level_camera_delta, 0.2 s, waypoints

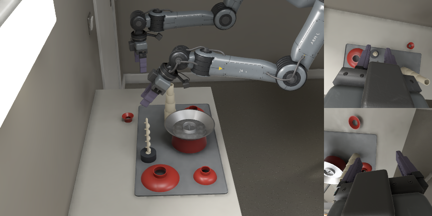R -110 831 1568, 0 100 0, -27 0 96, 94. L -73 772 1189, -60 80 0, 1 0 100, 40. Base. Camera 1918, -1 56 83, 100 2 0

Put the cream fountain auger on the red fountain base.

R501524500 L500524500500500500500 B500500500
